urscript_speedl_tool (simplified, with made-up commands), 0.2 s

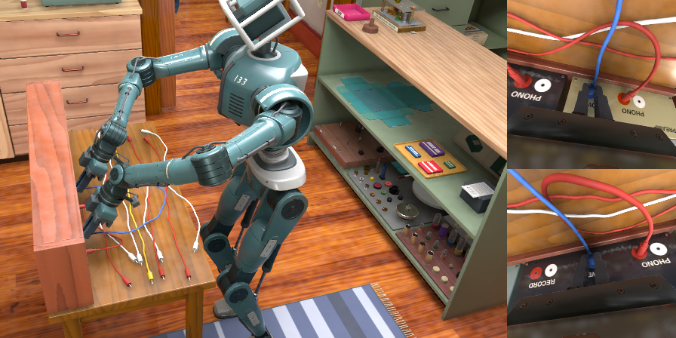R -463 1048 1316, -53 83 -20, 34 0 -94, 11. L -395 1053 1119, -53 83 -20, 34 -1 -94, 11. Base. Camera 1979, 4 58 81, 100 -7 0

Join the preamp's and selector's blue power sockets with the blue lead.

right: speedl(in_tool([0.000, 0.000, 0.000, 0.00, 0.00, 0.00]), a=5)
right: rq_move(255)
left: speedl(in_tool([0.000, 0.000, 0.000, 0.00, 0.00, 0.00]), a=5)
left: rq_move(255)
set_base([0.002, 0.000, 0.00])
